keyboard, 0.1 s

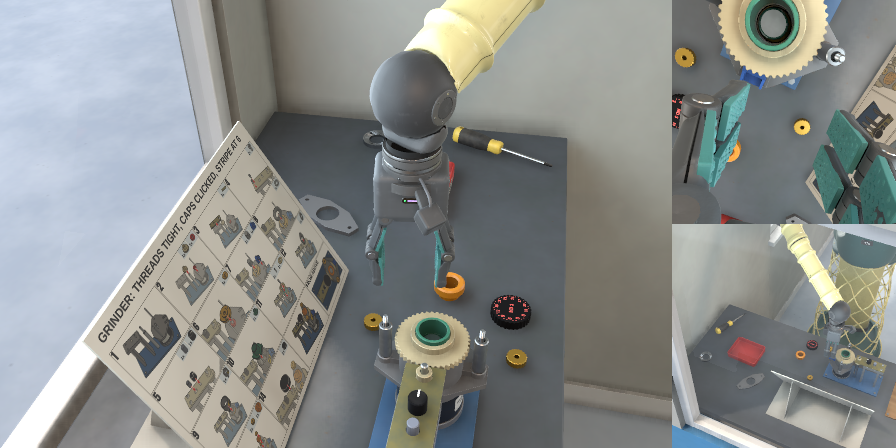R 61 571 628, 0 100 1, -99 0 10, 62. Base. Camera 760, -3 63 78, 100 5 0

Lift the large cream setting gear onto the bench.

> d6 f2 s18 e2
